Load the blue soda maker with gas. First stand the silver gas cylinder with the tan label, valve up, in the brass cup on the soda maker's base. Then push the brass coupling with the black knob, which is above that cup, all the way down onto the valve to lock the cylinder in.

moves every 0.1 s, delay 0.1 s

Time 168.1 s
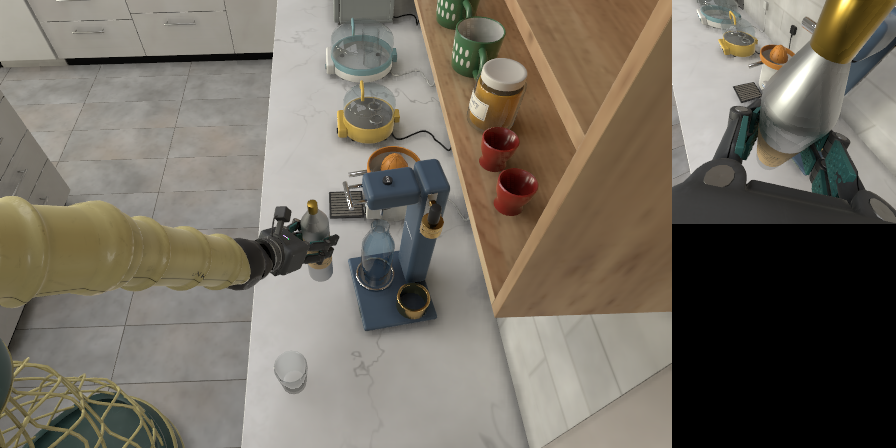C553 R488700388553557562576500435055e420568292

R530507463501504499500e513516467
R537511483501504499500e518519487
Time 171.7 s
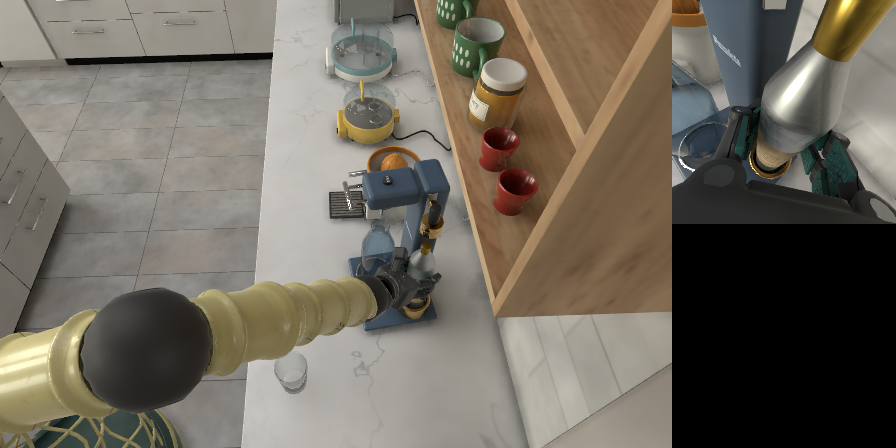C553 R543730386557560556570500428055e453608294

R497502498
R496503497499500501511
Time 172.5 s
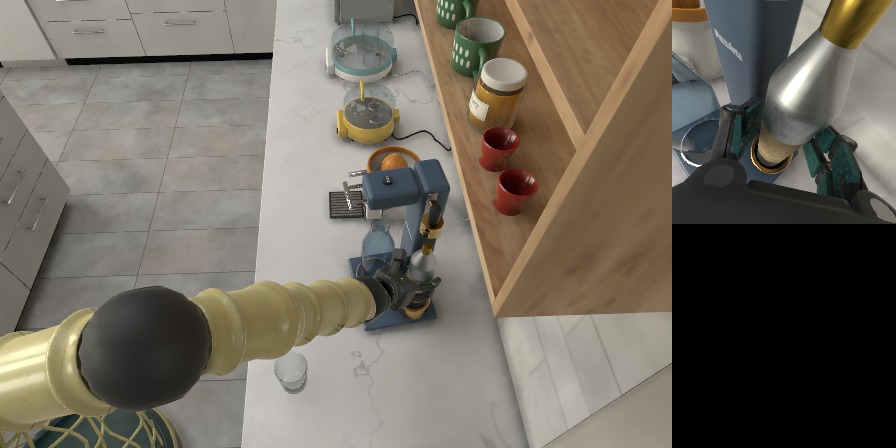C553 R542731384557561555570500428067e452607294

R476476478500502500500
R471469474500502500500
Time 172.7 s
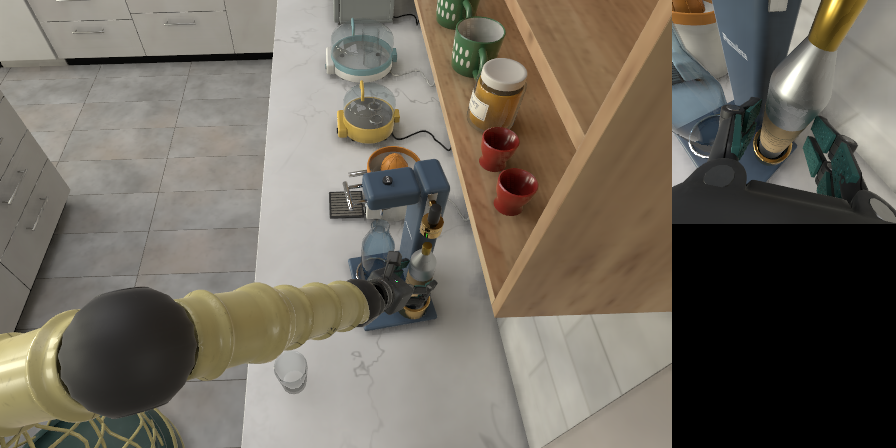C553 R538727380557561555569500428066e450603292

R476459478500503500500
R485451485500505500492
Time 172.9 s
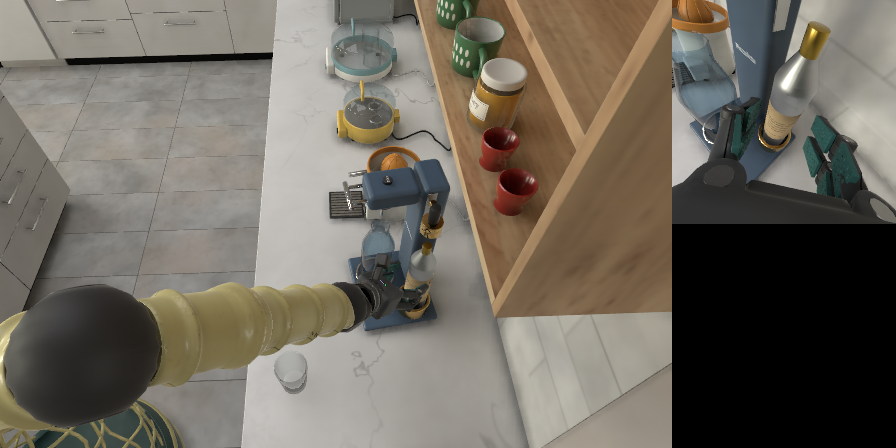C553 R531720375558561554568500426066e445595288

R493447496499505500500
R499445503499505501475
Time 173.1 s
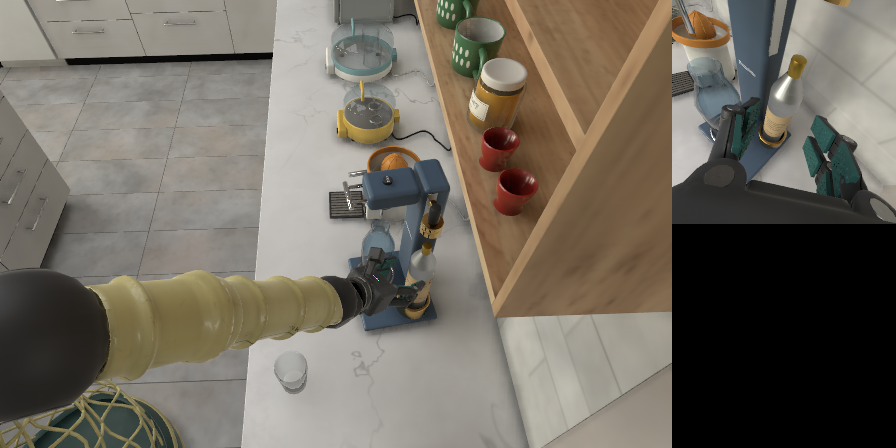C553 R529709372561560552565500424061e438586287

R502443507499505501500
R504443508500505500477
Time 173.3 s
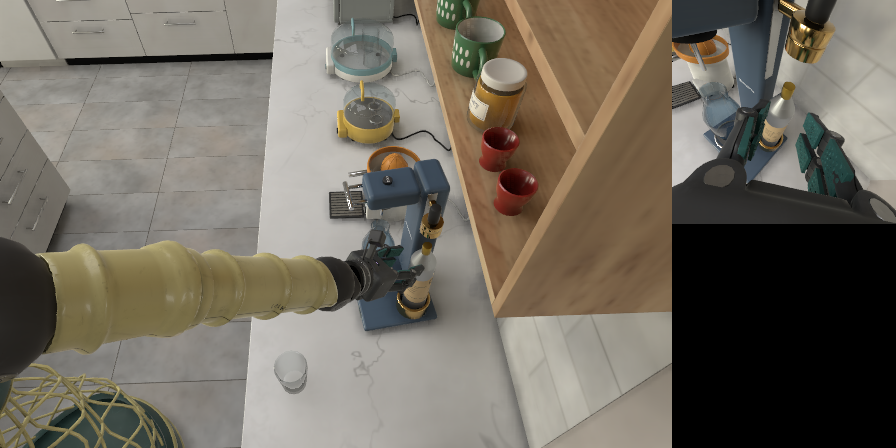C553 R529697373562561550562500422041e430578289

R503444509500504500500
R503444509499504500479
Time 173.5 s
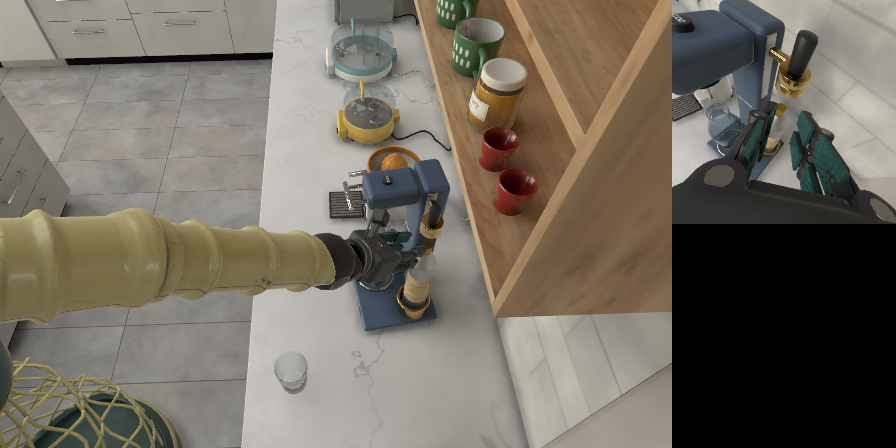C553 R530685374564561547560501420023e423571293

R505445509499504500500
R508448512500504500488
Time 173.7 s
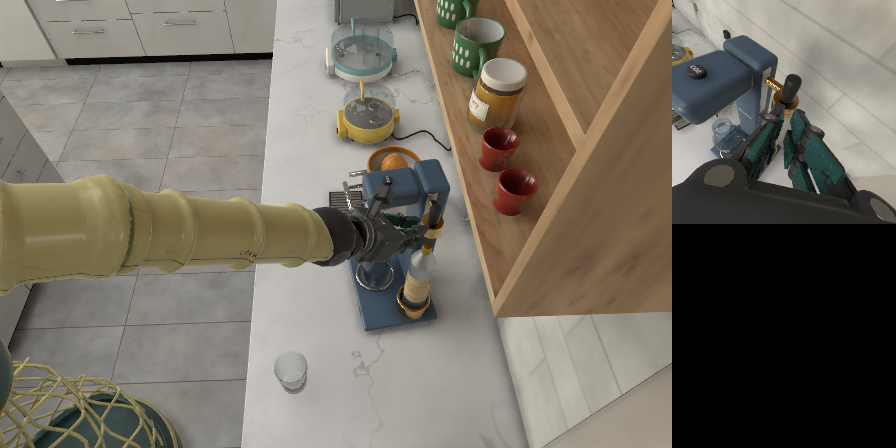C553 R531673376565561545557500418006e416565296

R517461516500503500500
R527476520500502500500
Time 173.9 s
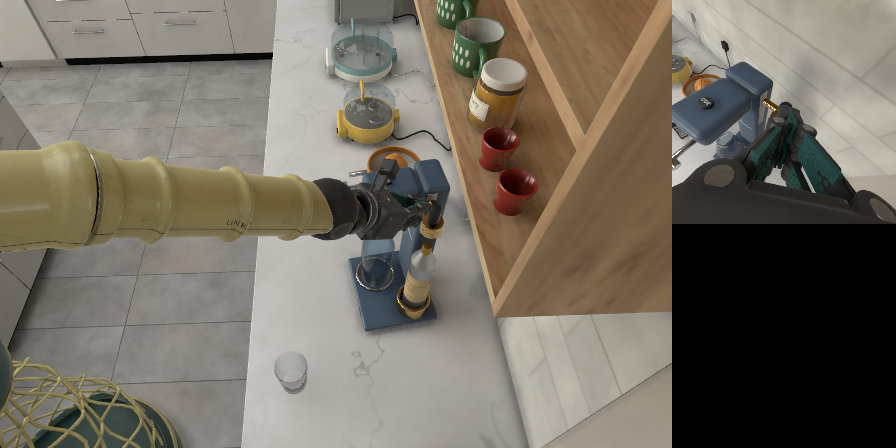C553 R533662379566561544555500416000e411561299

R528492519
R521500514500501500500
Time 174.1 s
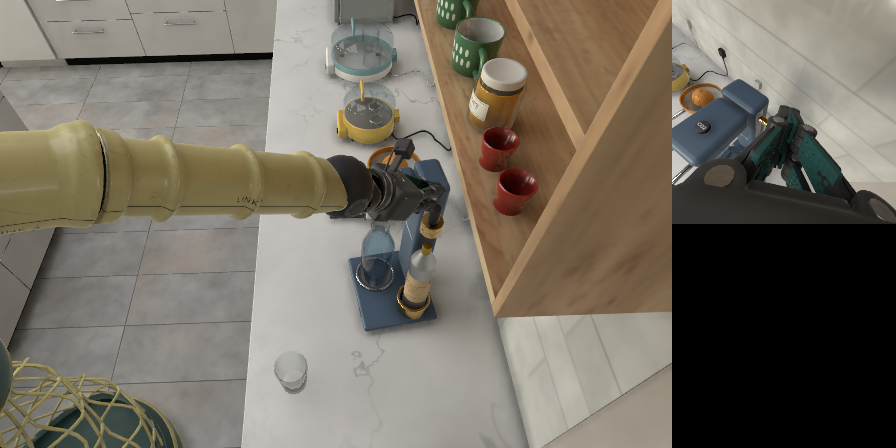C553 R540658384566562543554500416000e411562304

R510500506
hold
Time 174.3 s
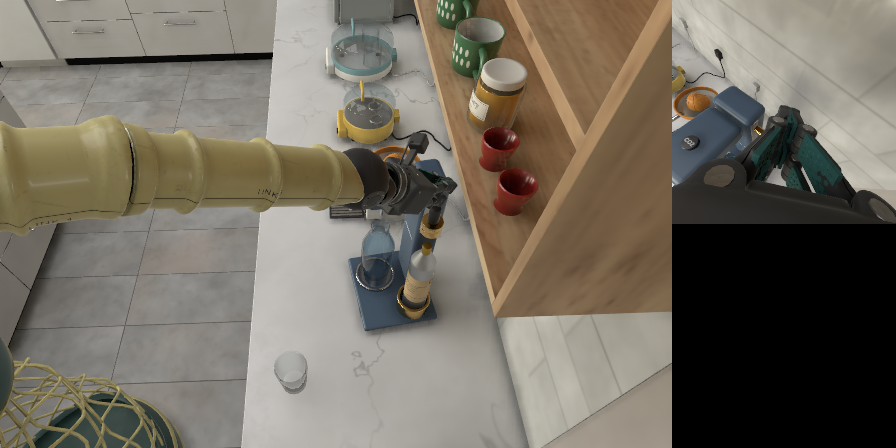C553 R544659386566562542553500415000e414564307

hold
hold
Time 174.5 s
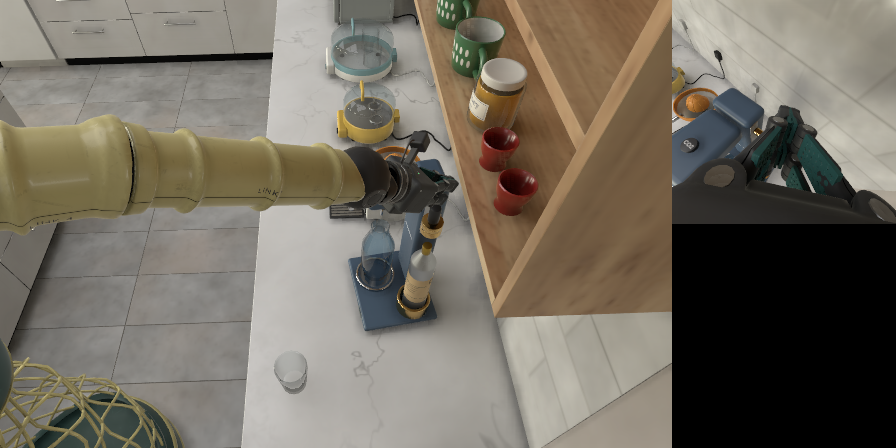C553 R544658386566562542553500415000e415565307

hold
R500501501
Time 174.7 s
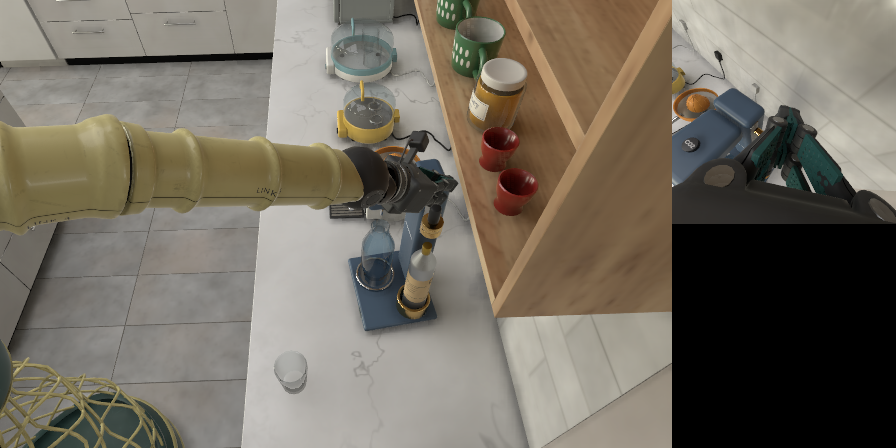C553 R544658386567562542553500415000e414565307

R500500501
R500501501
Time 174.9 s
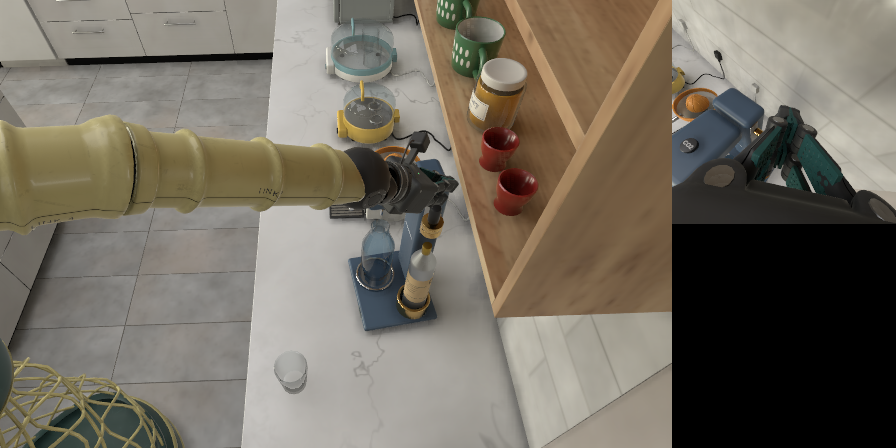C553 R544659386567562542553500415000e415565308

hold
hold
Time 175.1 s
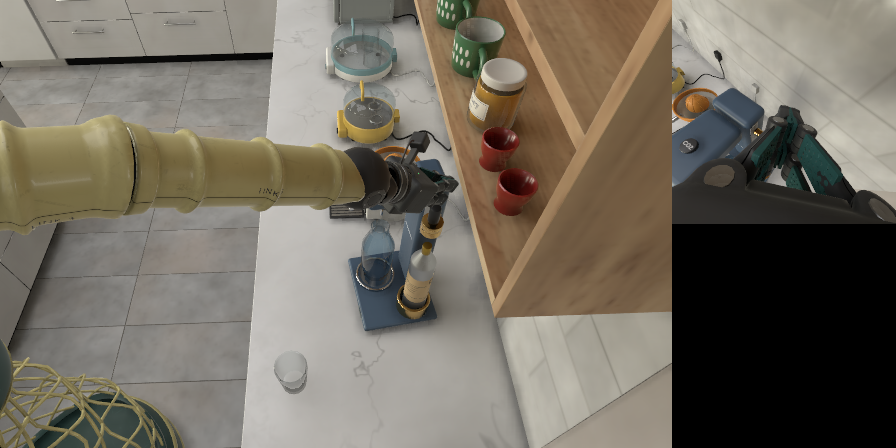C553 R544659386567562542553500415000e415565308

hold
R499499500
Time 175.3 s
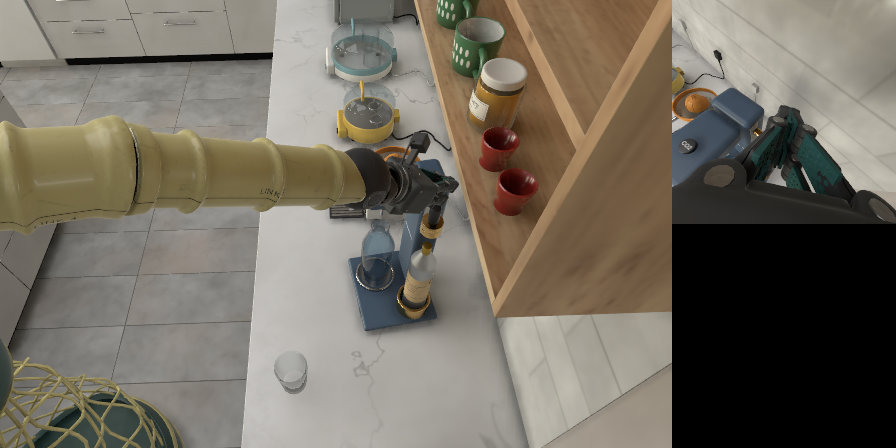C553 R544659386567562542553500415000e415565308

R499500500
R499507499
R499516498
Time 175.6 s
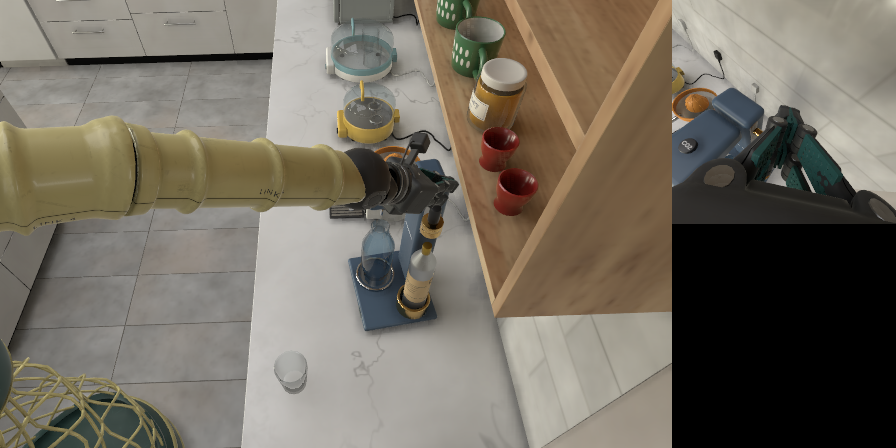C553 R544659386567561542553500415000e415565308

R499520498
R499521499
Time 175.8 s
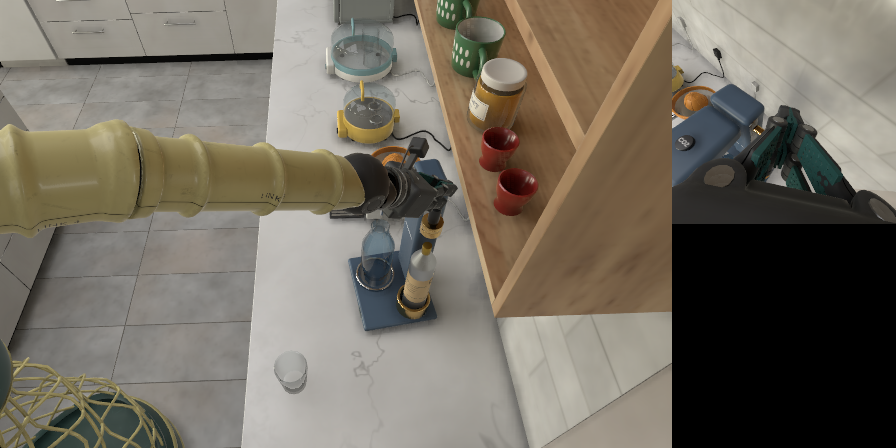C553 R544662386567562542553500415000e416566308

R500525500499500500500
R500526500
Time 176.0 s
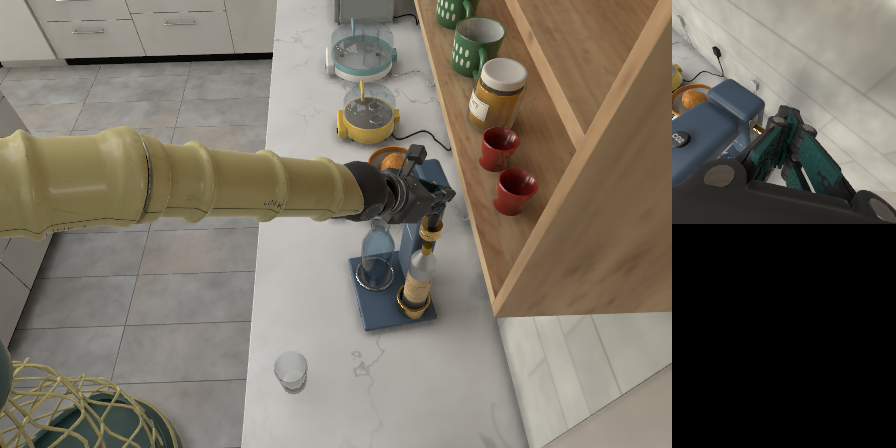C553 R544666386567561543553500415000e418567308

R500525500
R500525500
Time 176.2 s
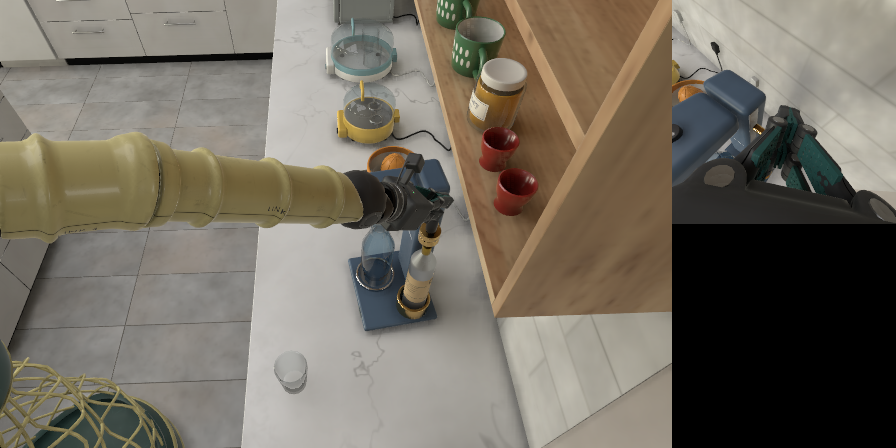C553 R544670386567561542553500415000e419569309

R500522500
R500518500
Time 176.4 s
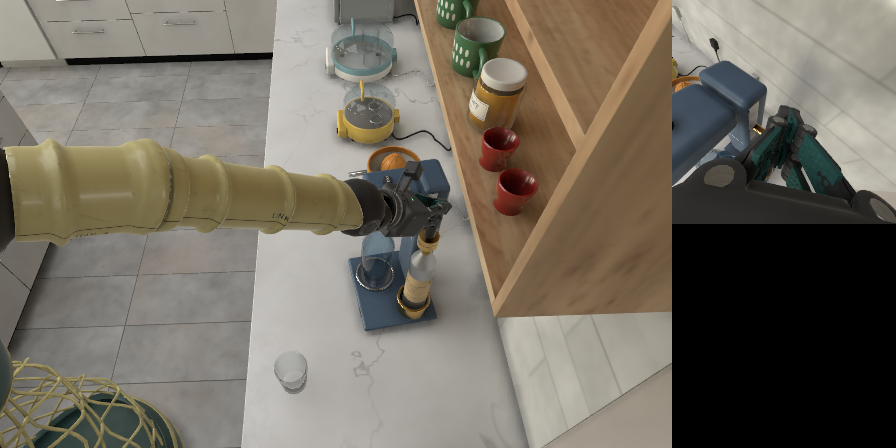C553 R544675386567561542553500415000e421570310

R501515500
R501514499
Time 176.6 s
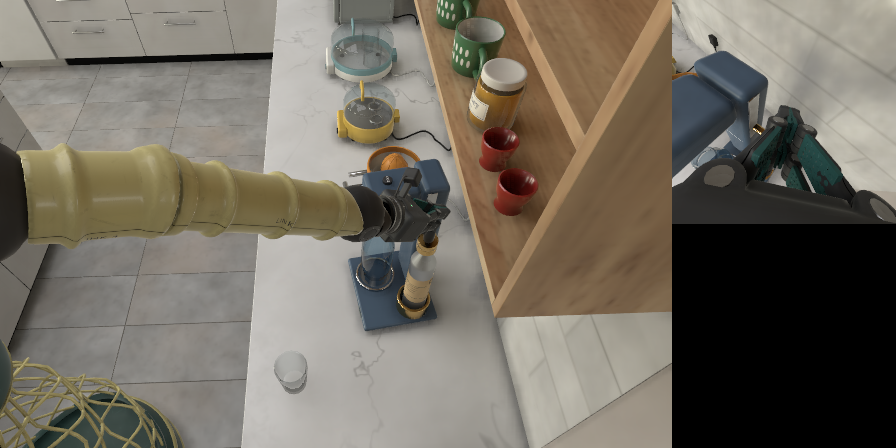C553 R544678386567561542553500415000e422571311

R501510499
R501509500
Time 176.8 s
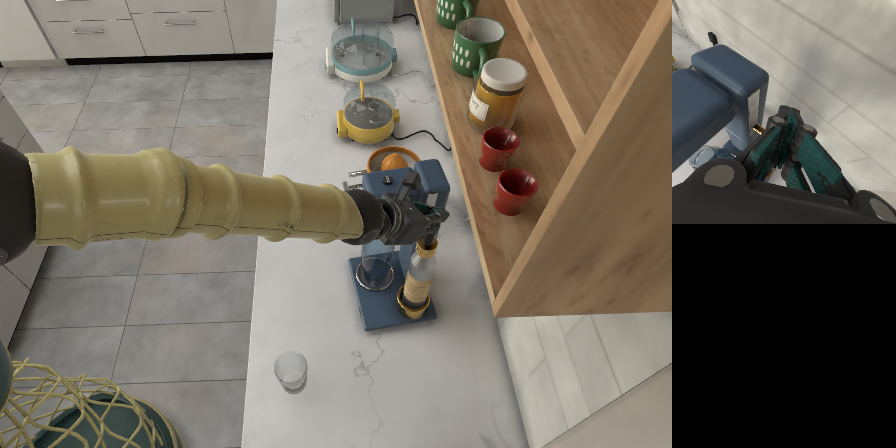C553 R544680386567561542553500415000e423572311

hold
hold
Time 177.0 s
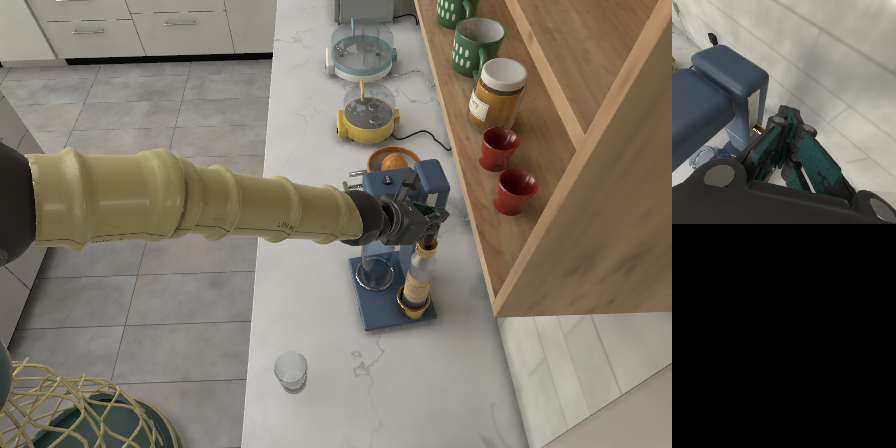C553 R544680386567560542553500415000e423572311

R499500499
R496491497499500501515
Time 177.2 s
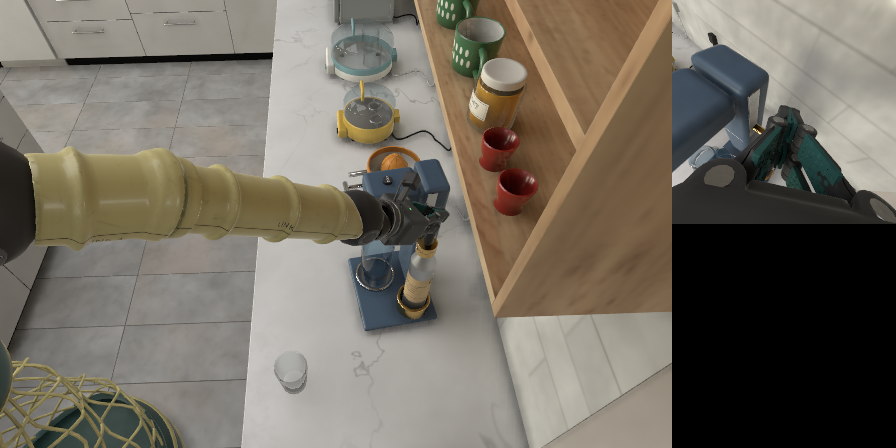C553 R544680386567560542553500415000e423572311

R486482490
R474477484500500500540
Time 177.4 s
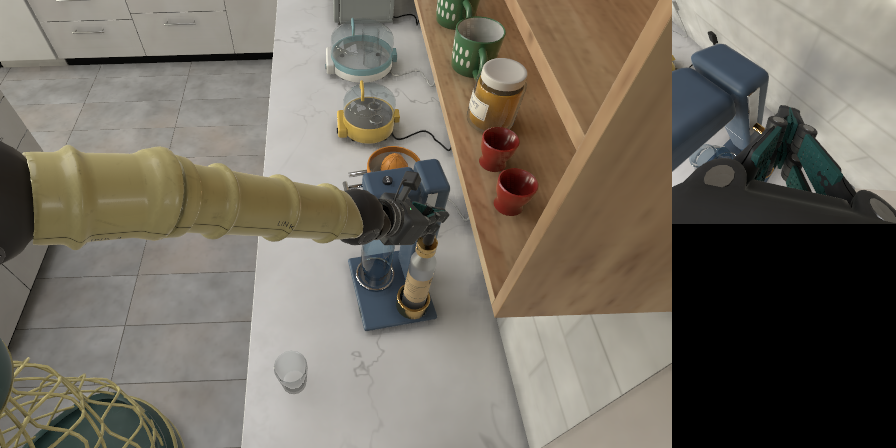C553 R544679385567561542553500415003e422571310

R465483479500500500538
R463492477500500500540
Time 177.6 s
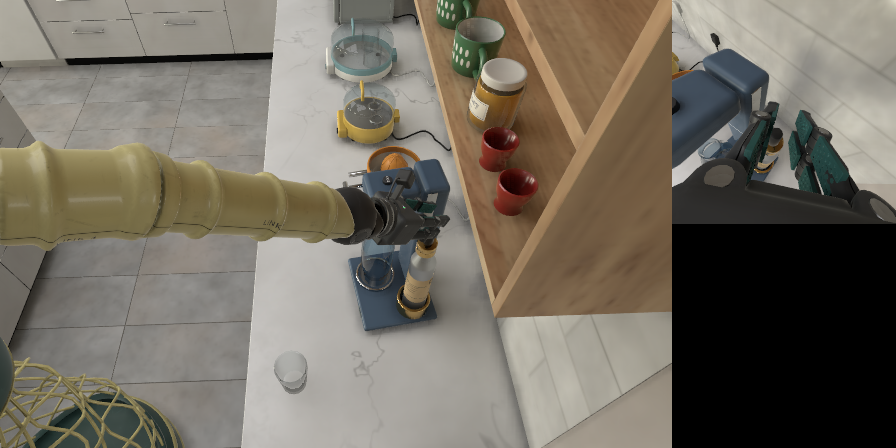C553 R538674382567561542553500415035e417566307

R466499479500500501537
R469501480500500501537
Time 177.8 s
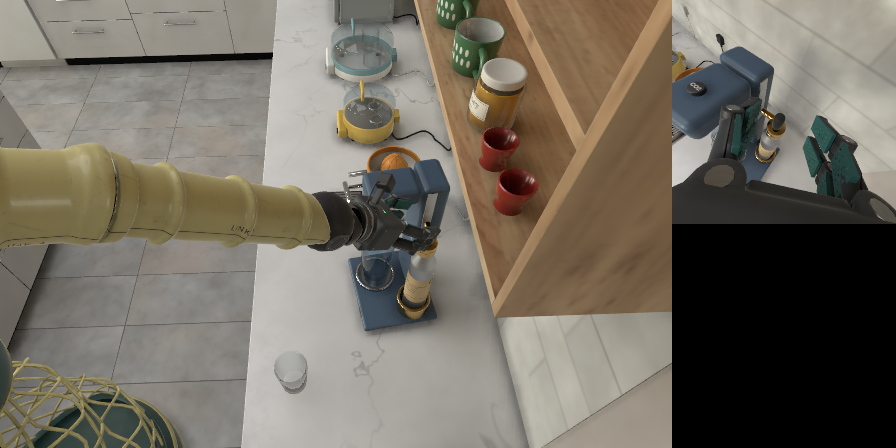C553 R530672377567561542553500415075e411562303

R475500484
R483499490
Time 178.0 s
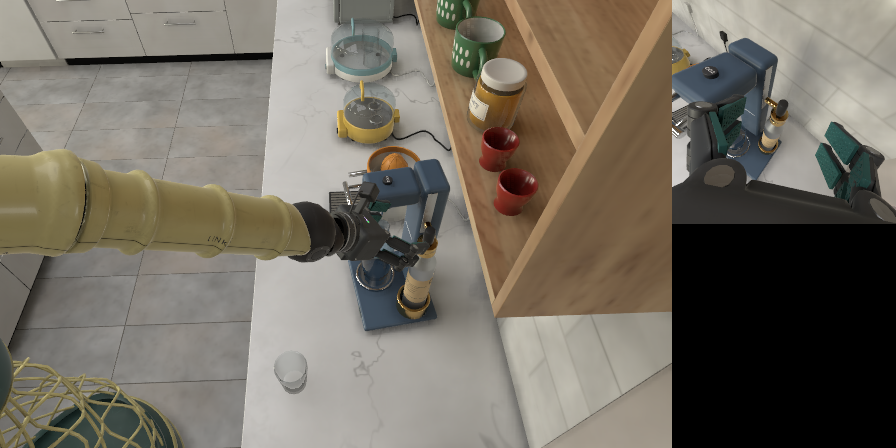C553 R523672372567561542553500415109e407559299

R492500496
hold
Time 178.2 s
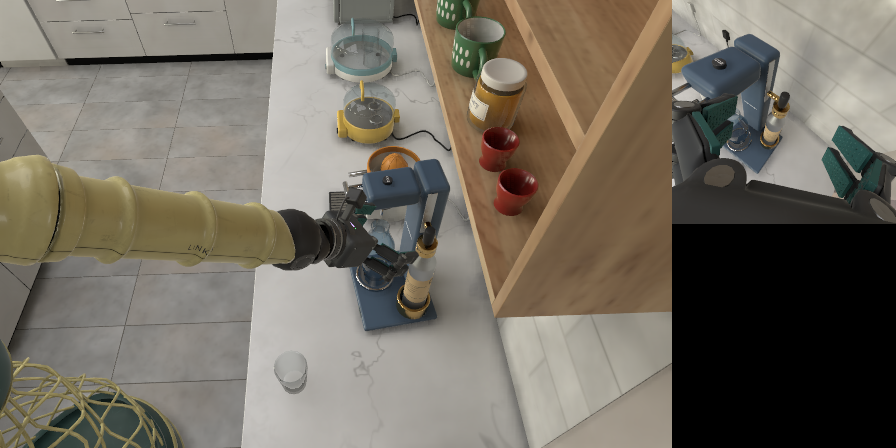C553 R519672370567561542553500415112e404557297

hold
R499500500
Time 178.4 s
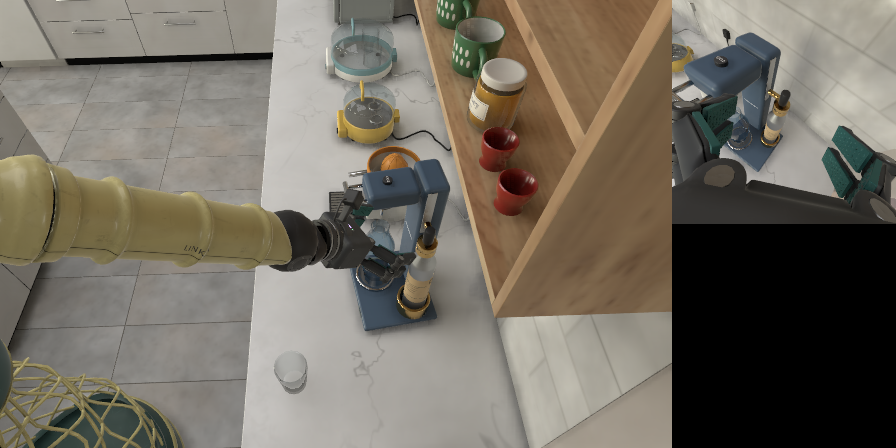C553 R519672369567561542553500415112e404557297

hold
hold
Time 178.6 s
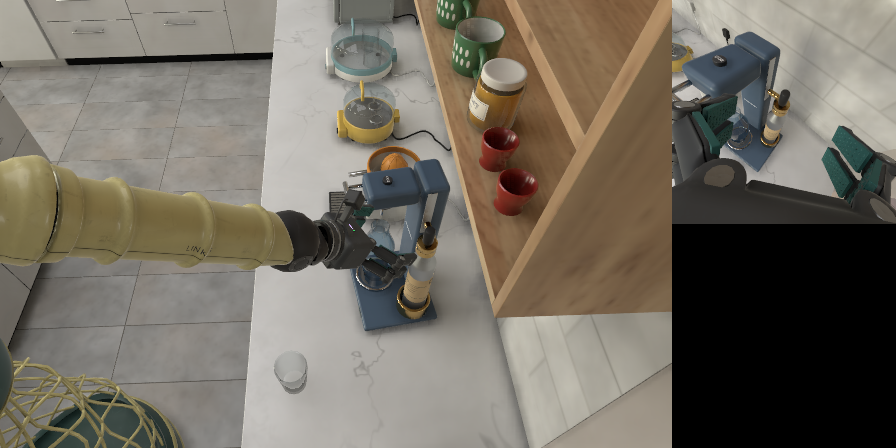C553 R519672369567561542553500415112e404557297

R499499500
R499498500
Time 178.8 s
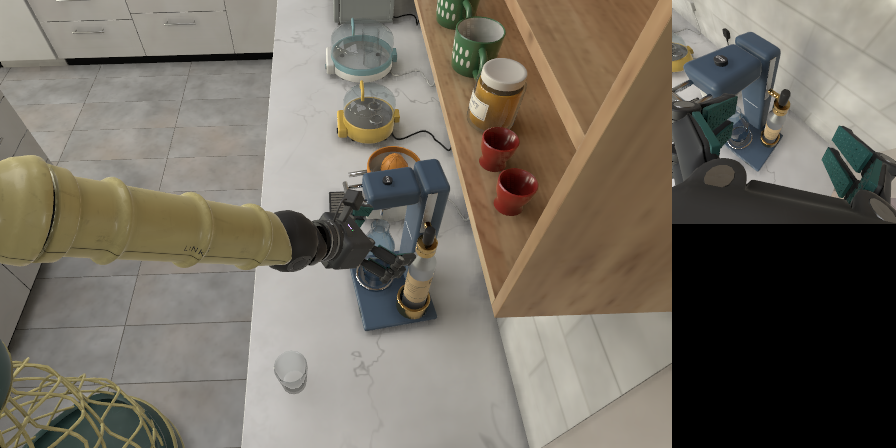C553 R519672369567561542553500415112e404557297

hold
hold
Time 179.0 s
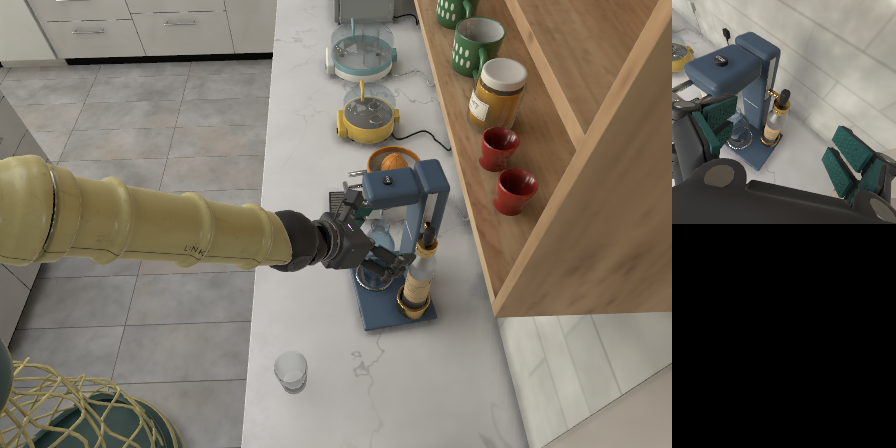C553 R519672369567562542553500415112e403557296

hold
hold
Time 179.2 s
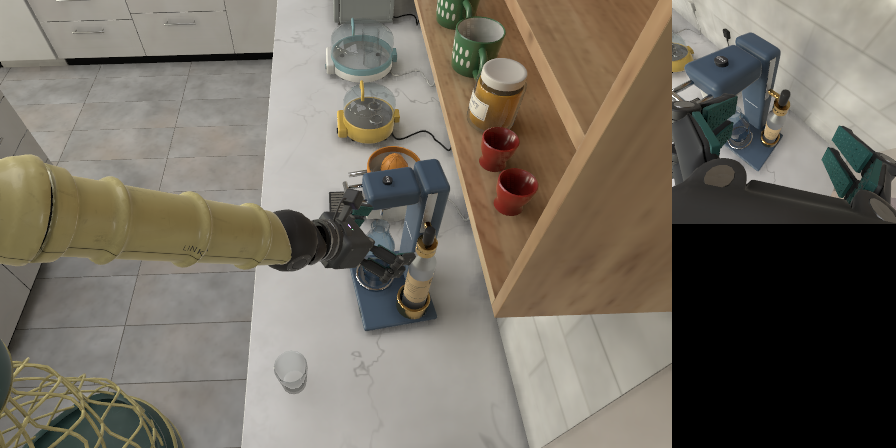C553 R518672369567561542553500415112e403557296

hold
hold
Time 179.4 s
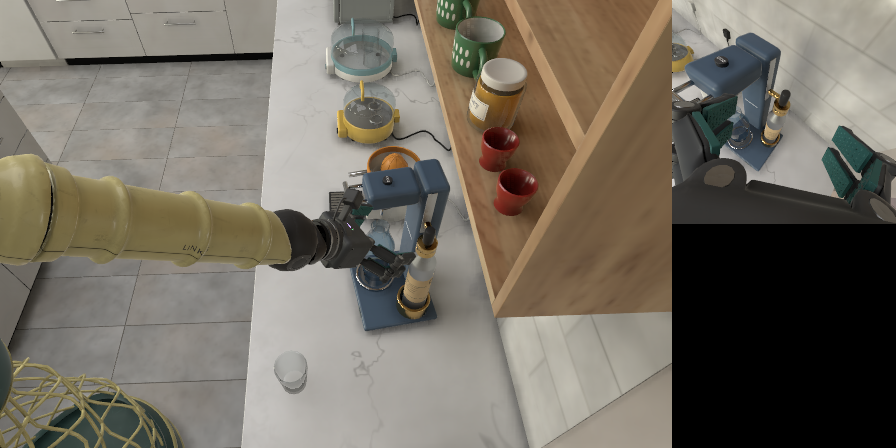C553 R518672369567561542553500415112e403557296

hold
hold
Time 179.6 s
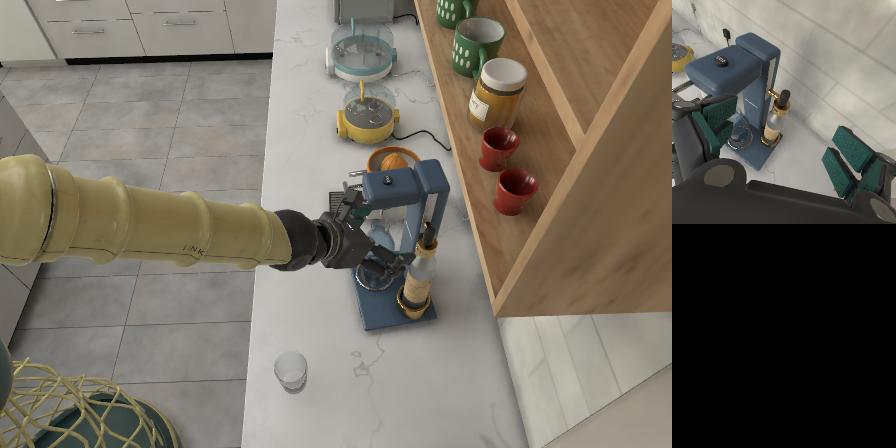C553 R518672369567561542553500415112e403557296

hold
hold
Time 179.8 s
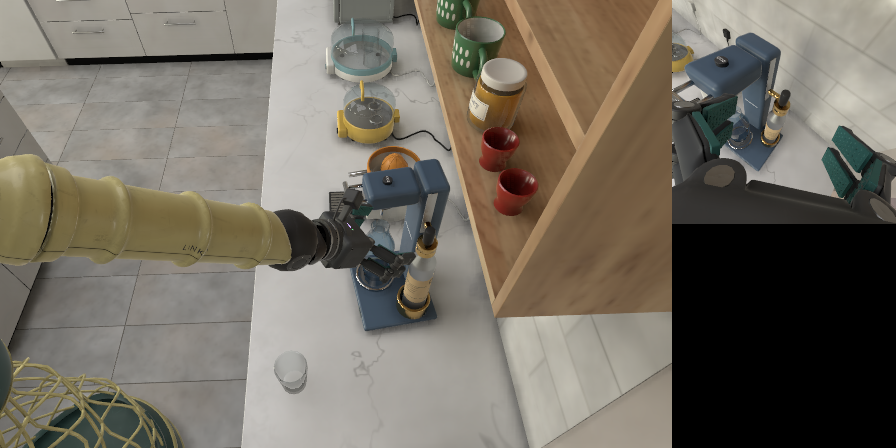C553 R518672369567561542553500416112e403557296

done
